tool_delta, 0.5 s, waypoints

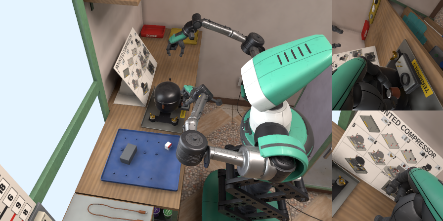R 52 810 1200, 1 100 0, -99 1 13, 30, tips 15 16 125, 15 78 125, 6 44 74, -10 40 66, -21 39 59. L 98 919 928, -48 87 9, -10 5 -99, 8, tips 15 -31 124, 15 -63 125, 6 -45 63, -10 -43 56, -22 -41 51. Base. Camera 1848, 0 73 69, 100 0 0

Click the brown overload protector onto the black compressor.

R499500500500500500501t500500500i500500500m500500500r500500500l501500500 L518472503506500509492t500492498i501507498m500500500r500501500l501501500 B500500500
